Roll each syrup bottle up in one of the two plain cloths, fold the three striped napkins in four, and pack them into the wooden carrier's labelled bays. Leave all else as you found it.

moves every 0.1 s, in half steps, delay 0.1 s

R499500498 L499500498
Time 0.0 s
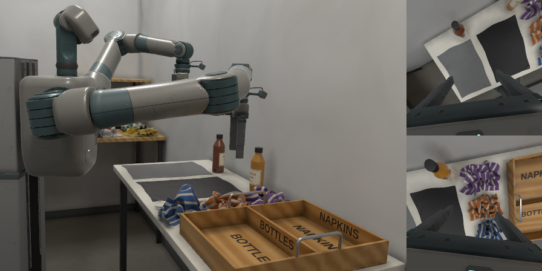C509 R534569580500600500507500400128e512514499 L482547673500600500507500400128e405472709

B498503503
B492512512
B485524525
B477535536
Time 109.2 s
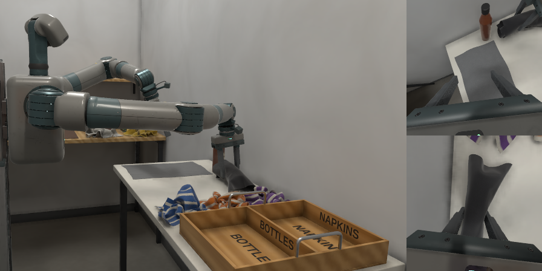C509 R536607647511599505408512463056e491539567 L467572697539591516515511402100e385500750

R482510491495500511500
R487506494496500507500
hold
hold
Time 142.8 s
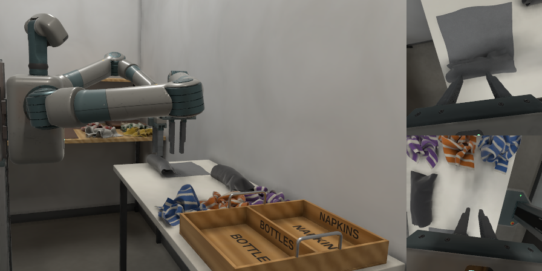C509 R482577611500600500407500462026e490520527 L456597693500600501535500406071e395495742

L496514499
hold
hold
L498502499
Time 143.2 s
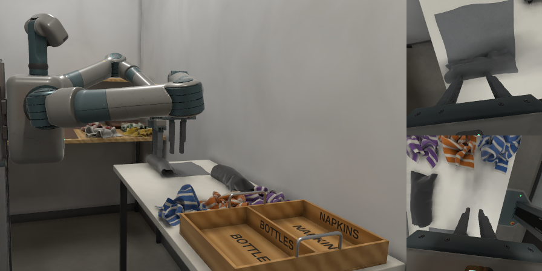C509 R482577611500600500407500462026e490520527 L455599692500600501535500406071e396496742

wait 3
L498504499
L498506499
L498506499
L498506499
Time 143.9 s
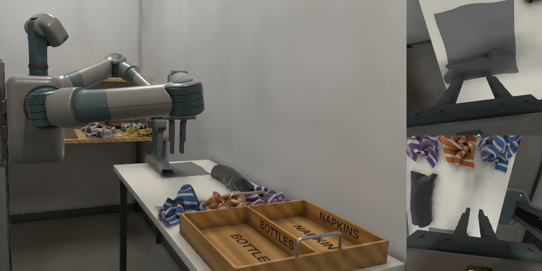C509 R482577611500600500407500462026e490520527 L455599692500600501535500406071e396496742

L498506499
L502506501
L508506502
L515506506
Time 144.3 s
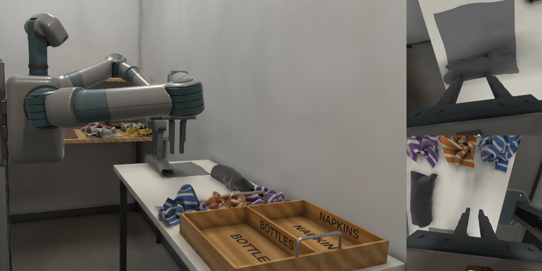C509 R482577611500600500407500462026e490520527 L456600693500600501535500406071e397497742

L519506507
L523506508
L525506509
L527506509
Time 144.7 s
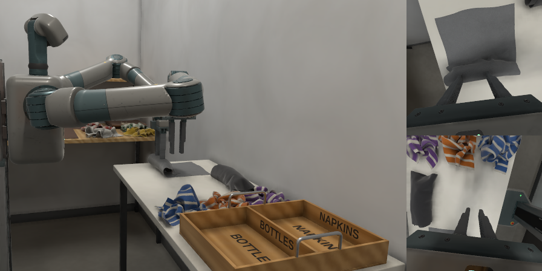C509 R482577611500600500407500462026e490520527 L459600694500600501535501406071e398498742

L528506512
L528506512
L530506512
L530506510
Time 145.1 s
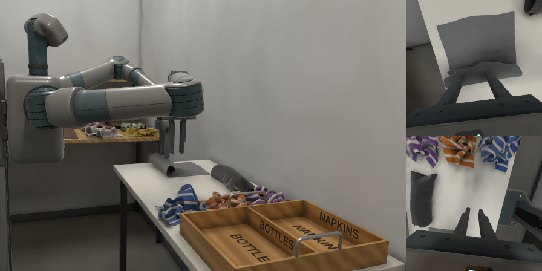C509 R482577611500600500407500462026e490520527 L464600696500600500535500406071e400499741

L530506510
L528508512
L528510512
L528510512
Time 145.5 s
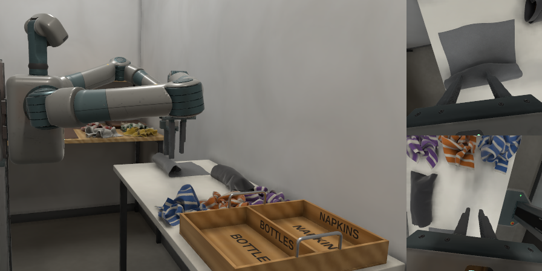C509 R482577611500600500407500462026e490520527 L469600698500600500535500406070e402501740

L527508509
L525508509
L523508508
L519508507
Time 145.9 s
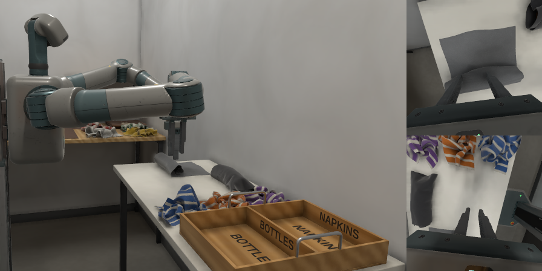C509 R482577611500600500407500462026e490520527 L474601700500600500535500406071e405503739

L517508507
L513508506
hold
hold
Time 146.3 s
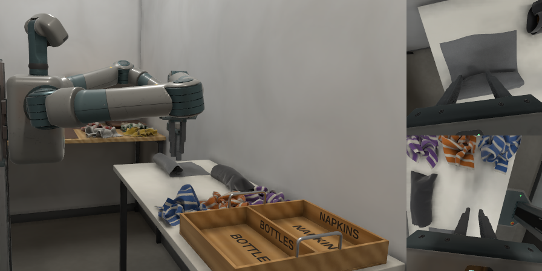C509 R482577611500600500407500462026e490520527 L477602701500600500535500406071e406505738

hold
hold
L498490499500498500500
L498480499
L500472500498498499500
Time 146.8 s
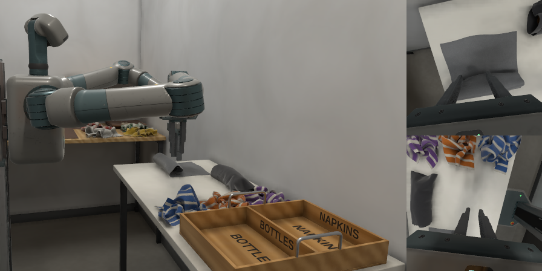C509 R482577611500600500407500462026e490520527 L477601701500600500536500407071e406504738

L496472499498498499500
L477478492
L455486482
L434494474e469476515
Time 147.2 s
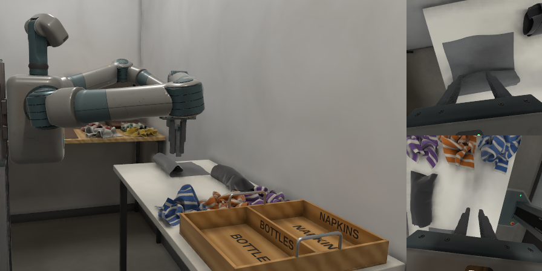C509 R482577611500600500407500462026e490520527 L475598700500600500537500407071e405503738

L425498472
L440502478
L460506485
L482510491
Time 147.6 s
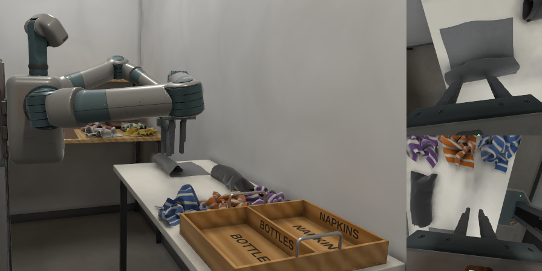C509 R481577611500600500407500462026e490520527 L465597696501600500537500407071e399499741

L491512496
L495510497
L496506499
hold
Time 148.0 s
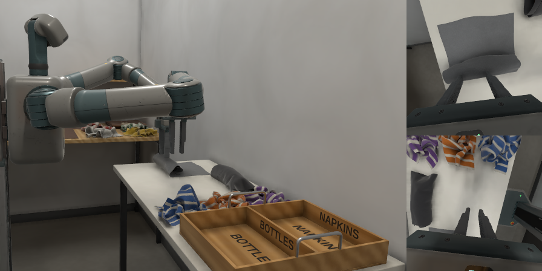C509 R482577611500600500407500462026e490520527 L463599695500600500537500407071e399499742

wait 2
L498502499
L498504499
L498506499
L498508499
L498508499
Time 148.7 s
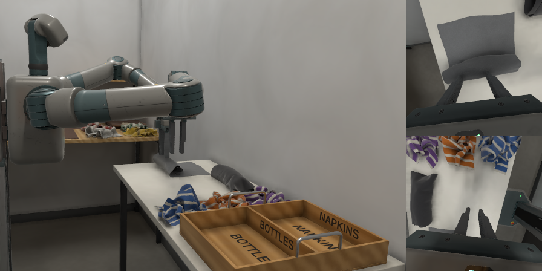C509 R482577611500600500407500462026e490520527 L463599695500600500537500407071e399500742

L498508499
L502508501
L508508502
L513508506
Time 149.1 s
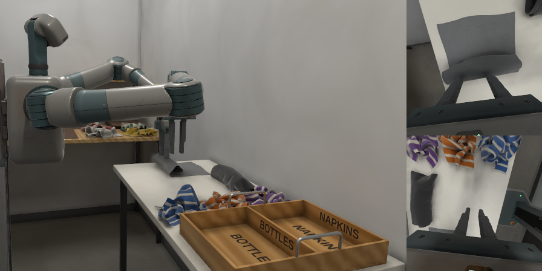C509 R481577611500600500407500462026e490520527 L463600695500600500537500407071e400500741

L517508507
L521506508
L525506509
L527506509
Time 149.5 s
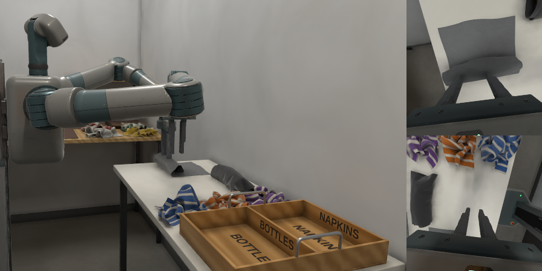C509 R482577611500600500407500462026e490520527 L466600697500600500537500407071e401501741

L527506509
L528508512
L528508512
L530508512
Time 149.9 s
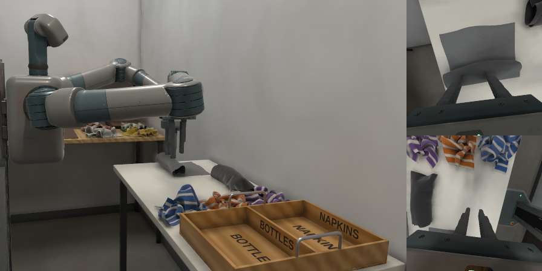C509 R481577611500600500407500462026e490520527 L471600699500600500537500407071e403503739

L528508510
L528508510
L528510510
L527510509
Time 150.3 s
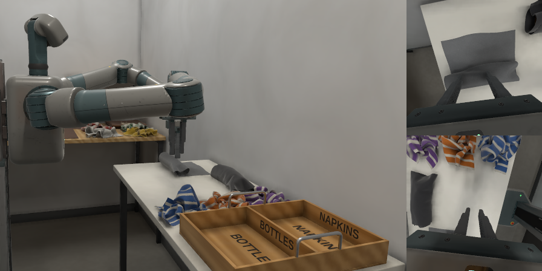C509 R482577611500600500407500462026e490520527 L476600701500600500537500407071e406505738

L525508509
L522508510
L522508510
L521508508
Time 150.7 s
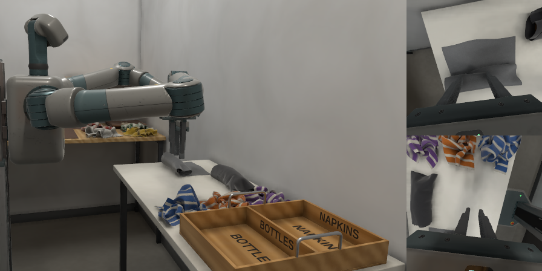C509 R482577611500600500407500462026e490520527 L481601702500600499537499407071e408507737

L517508507
L514506504
hold
hold
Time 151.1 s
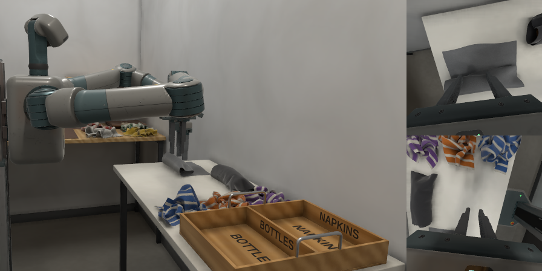C509 R482577611500600500407500462026e490520527 L484602703500600500537500407071e410508736

hold
hold
L498490499
L498480499500498500500
L500472500
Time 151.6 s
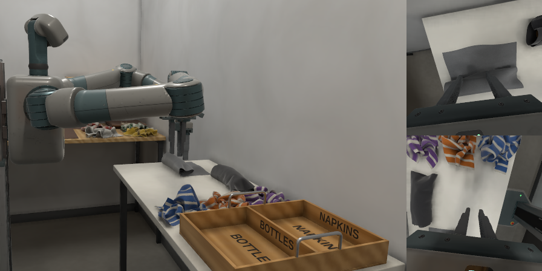C509 R482577611500600500407500462026e490520527 L484602704500600500537500407071e410508736

L496472499502496501500
L481478495
L462486486
L445492479e471478517
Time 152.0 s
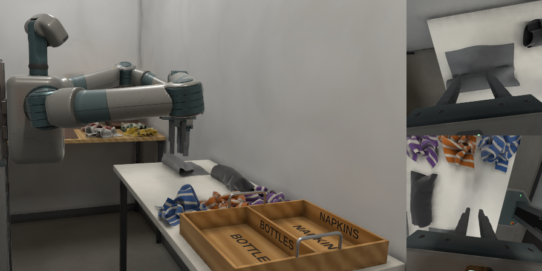C509 R482577611500600500407500462026e490520527 L483597703500600500539500408071e408505737

Re499494498 L436496475e468476519
L447502480
L466506487
L483512493
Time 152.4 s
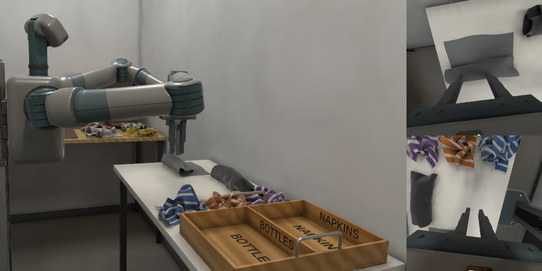C509 R482577611500600500407500462026e490519527 L475596700500600501539500408071e404502739

L492514498
L494512498
L496506499
hold
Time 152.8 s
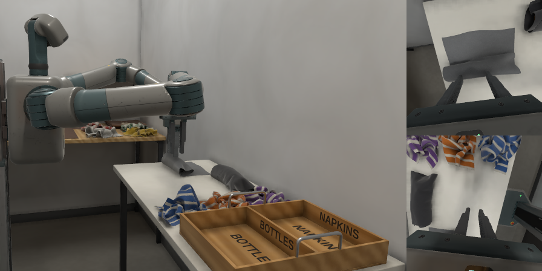C509 R482577611500600500407500462026e490519527 L473598699500600501539501408071e403503739

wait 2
L498504499
L498506499
L498508499
L498508499
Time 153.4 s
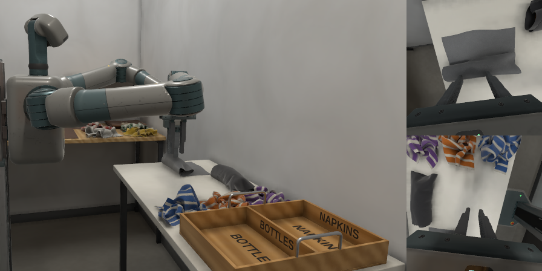C509 R482577611500600500407500462026e490519527 L472599699500600500539500408071e404503739

L500508500
L500508500
L506508502
L511508505
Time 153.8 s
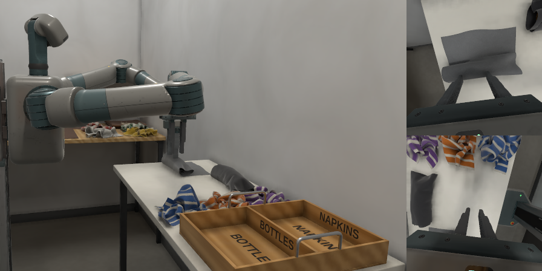C509 R482577611500600500407500462026e490519527 L473600699500600500539500408071e404504740

L517506507
L519506507
L521506508
L523506508
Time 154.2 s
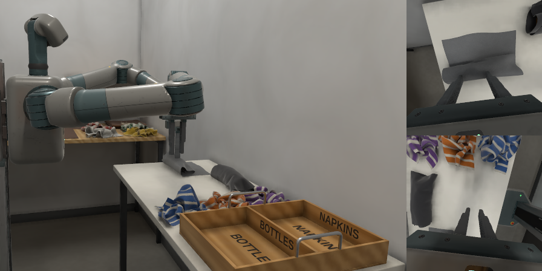C509 R482577611500600500407500462026e490519527 L475600700500600501539501408071e405504739

L524506511
L526506511
L526506511
L528506512
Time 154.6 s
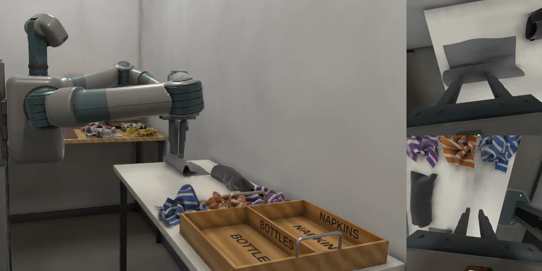C509 R482577611500600500407500462026e490519527 L479600702500600500539500408071e407506738

L528508512
L528508512
L526510511
L526510511
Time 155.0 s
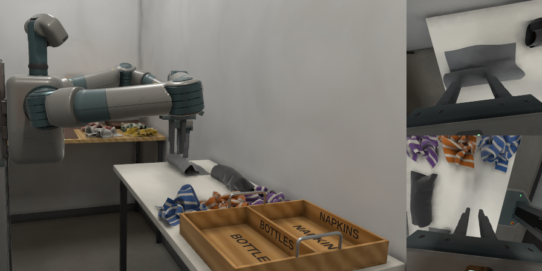C509 R482577611500600500407500462026e490519527 L485600704500600500539500408071e411508735

L525510509
L525510509
L521510508
L519508507
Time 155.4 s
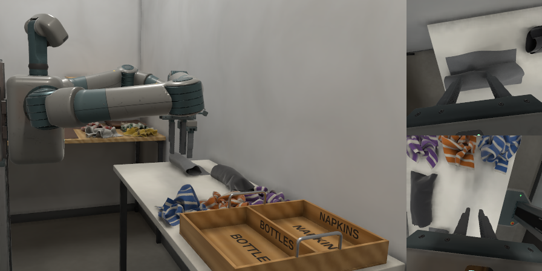C509 R482577611500600500407500462026e490519527 L490601706500600500539500408071e413510734

L517508507
L515506506
hold
L504504501
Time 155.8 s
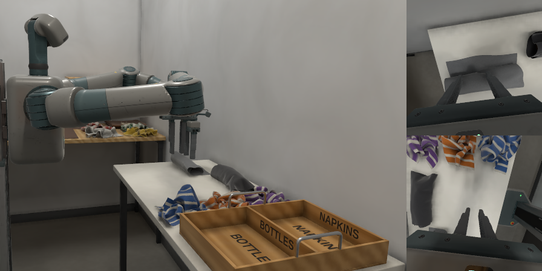C509 R482577611500600500407500462026e490519527 L493602707500600500539500408071e415512732

hold
hold
hold
hold
L500490500500502500500
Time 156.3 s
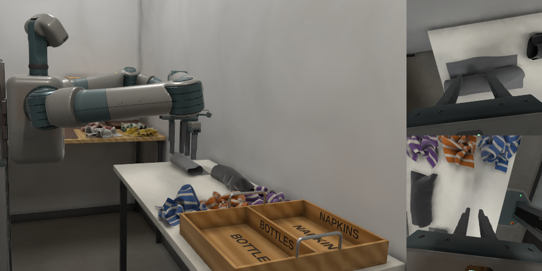C509 R482577611500600500407500462026e490519527 L493602707500600500539500408071e415512732

L500480500
L500472500499504498500
L496472499
L483478493
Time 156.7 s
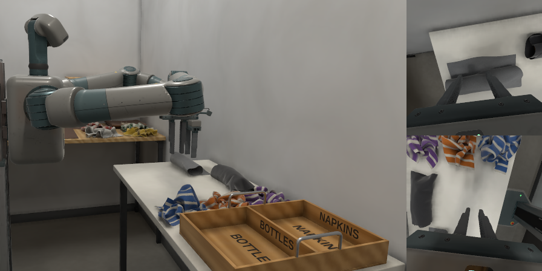C509 R482577611500600500407500462026e490519527 L493599707500600500537500407071e414511733

L466484487
L450490478e472478520
L440496476e470476521
L449502480
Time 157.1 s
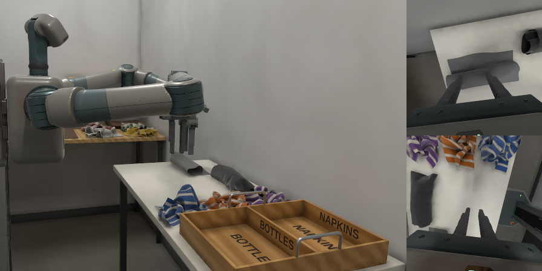C509 R482577611500600500407500462026e490519527 L488596705501600500537500407071e410507736

L468506487
L485512494
L493512496
L494510498
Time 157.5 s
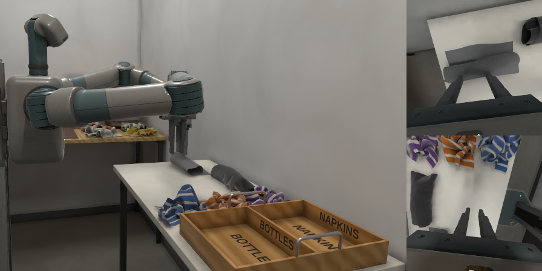C509 R482577611500600500407500462026e490519527 L483597703501600500537500407071e408506737

L496506499
hold
hold
hold
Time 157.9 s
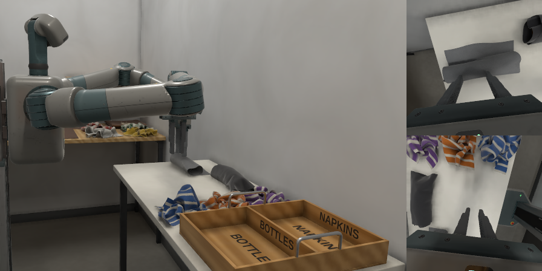C509 R482577611500600500407500462026e490519527 L482598703501600500537500407071e408507737

hold
L498502499
L498506499
L498508499
L498508499
L498508499
